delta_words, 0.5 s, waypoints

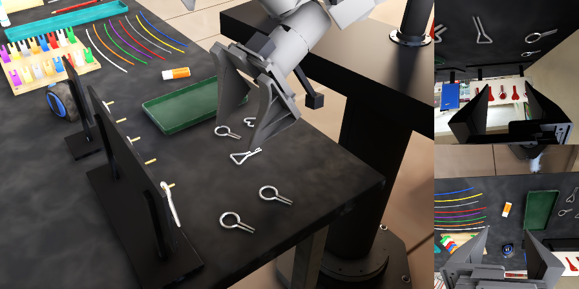R -82 287 795, -19 98 -11, 42 -2 -91, 75. L 12 361 448, -69 53 -50, 58 -1 -81, 75. Camera 453, -4 65 76, 100 5 0

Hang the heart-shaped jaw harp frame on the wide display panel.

R right 0 tipaway 0 L right 18 down 1 away 59 tipnear 8 cw 30 tipright 27
